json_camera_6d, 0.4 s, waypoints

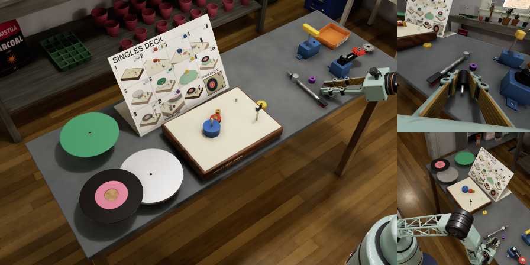R 560 -193 1709, -76 -1 65, 49 -67 56, 32. Camera 1207, 1 -64 -76
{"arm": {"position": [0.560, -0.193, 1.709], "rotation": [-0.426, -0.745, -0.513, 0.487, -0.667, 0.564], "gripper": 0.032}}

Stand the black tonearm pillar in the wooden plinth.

{"arm": {"position": [0.516, -0.216, 1.658], "rotation": [-0.631, -0.587, -0.508, 0.400, -0.807, 0.436], "gripper": 0.026}}
